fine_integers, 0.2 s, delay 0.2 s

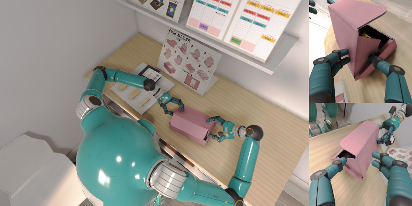R 408 -206 172, -9 77 -64, 48 59 65, 60, tips 0 -42 145, 12 35 147, -12 35 146. L 408 13 105, 13 -76 -64, -62 44 -65, 45, tips 0 28 144, 12 -35 147, -12 -33 147. Base. Camera -91 -382 1190, 35 42 -84, 66 -74 -9
40785,-20576,17191,-6019,-25368,-11560,6016,0,-4233,14506,1151,3490,14662,-1151,3496,14629,40766,1328,10490,9731,-25221,12483,4477,0,2774,14435,1151,-3490,14656,-1151,-3335,14668,0,0,0

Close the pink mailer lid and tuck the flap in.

36836,-15105,19947,-7625,-25733,-10797,5523,0,-3675,14503,1151,3567,14616,-1151,3494,14628,40861,1335,9704,9759,-25279,12420,5872,0,4463,14630,1151,-3004,14657,-1152,-3340,14666,-3,12,0
